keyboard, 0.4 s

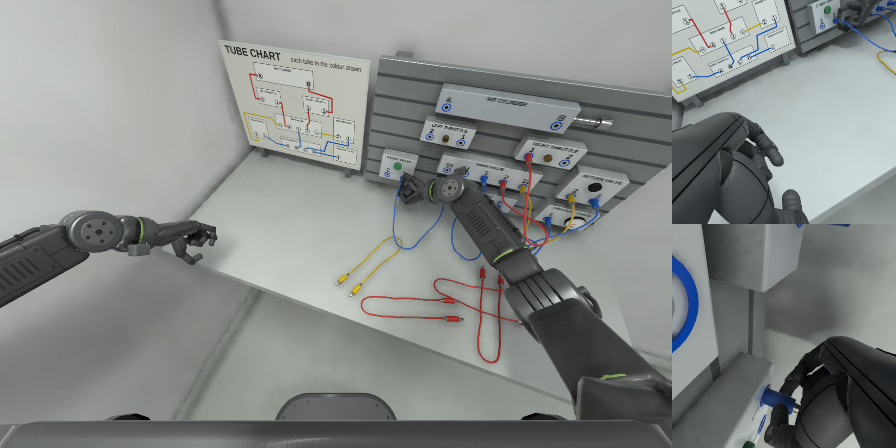R 196 525 583, -61 0 79, 1 100 0, 2, tips 14 29 90, 15 49 93, 6 38 52, -9 36 47, -18 35 43. L -290 492 307, 34 93 -15, -40 0 -92, 14, tips 14 -21 90, 14 -59 91, 5 -37 62, -8 -34 56, -18 -33 51. Base. Head 0 52. Camera 613, 0 78 62, 100 0 0

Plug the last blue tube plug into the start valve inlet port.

R> z4 thumb -1 -9 4 index -1 10 4
